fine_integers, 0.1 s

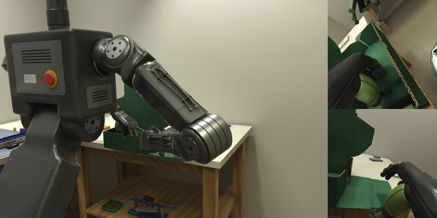R 326 -200 843, 61 29 -74, 79 -31 53, 80, tips 15 -1 125, 23 94 125, 6 94 125, -10 41 66, -21 39 59. L 373 42 819, 8 4 -100, 1 100 4, 34, tips 15 -23 124, 21 -71 126, 4 -71 125, -12 -71 122, -27 -74 109. Base. Camera -601 -675 1184, 87 47 -18, 47 -88 -3
32614,-20011,84250,21791,17329,10508,8007,1488,-79,12454,2320,9408,12501,636,9449,12522,-980,4071,6576,-2115,3918,5934,37301,4152,81942,247,30573,581,3361,1490,-2274,12408,2060,-7129,12566,414,-7142,12511,-1212,-7148,12175,-2713,-7386,10943,0,0,0

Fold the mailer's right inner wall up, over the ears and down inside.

31096,-20598,83882,20689,16309,10096,8031,1471,-124,12477,2315,9410,12498,641,9463,12523,-982,4069,6584,-2089,3921,5941,37183,4306,80988,246,30595,909,4151,1480,-2288,12406,2185,-8680,12640,410,-7169,12578,-1209,-7132,12125,-2715,-7429,10942,3,0,0
